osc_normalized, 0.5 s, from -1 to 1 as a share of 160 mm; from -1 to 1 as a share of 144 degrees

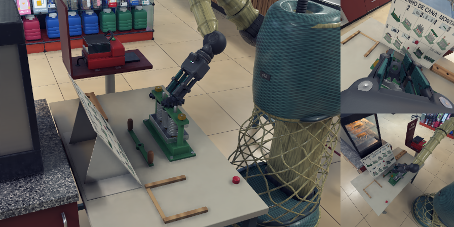R 701 42 246, 76 7 -65, 9 -100 0, 27. Base. Camera 1485 1158 969, -48 -71 -51, -84 54 4

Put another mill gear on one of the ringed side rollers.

[-0.010, -0.018, -0.046, -0.002, -0.001, -0.003, 0.73, 0.000, 0.000, 0.000]
